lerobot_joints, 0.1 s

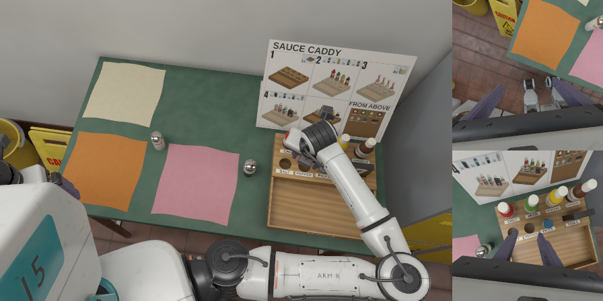R joints 73 120 -69 123 -92 84 -122, 255 -564 951, 13 -20 -97, -80 -60 2, 52. L joints 113 36 -87 115 -66 96 -98, 355 113 1032, 0 0 -100, 0 -100 0, 128. Torso joints 324. Base. Camera 13 -212 1838, 36 -15 -92, -36 -93 1
{"right_j1.pos": 72.7, "right_j2.pos": 119.6, "right_j3.pos": -68.7, "right_j4.pos": 122.9, "right_j5.pos": -91.6, "right_j6.pos": 84.2, "right_j7.pos": -121.6, "right_grip.pos": 40, "left_j1.pos": 112.6, "left_j2.pos": 35.5, "left_j3.pos": -87.4, "left_j4.pos": 115.4, "left_j5.pos": -66.5, "left_j6.pos": 96.1, "left_j7.pos": -98.4, "left_grip.pos": 100, "t1.pos": 323.8, "forward.pos": 0.0, "left.pos": 0.0, "turn_left.pos": 0.0}

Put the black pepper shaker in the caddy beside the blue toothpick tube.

{"right_j1.pos": 70.8, "right_j2.pos": 112.6, "right_j3.pos": -64.8, "right_j4.pos": 123.8, "right_j5.pos": -88.3, "right_j6.pos": 88.6, "right_j7.pos": -119.2, "right_grip.pos": 42, "left_j1.pos": 112.6, "left_j2.pos": 35.6, "left_j3.pos": -87.4, "left_j4.pos": 115.3, "left_j5.pos": -66.5, "left_j6.pos": 96.1, "left_j7.pos": -98.4, "left_grip.pos": 100, "t1.pos": 323.7, "forward.pos": -0.2, "left.pos": 0.0, "turn_left.pos": 0.0}
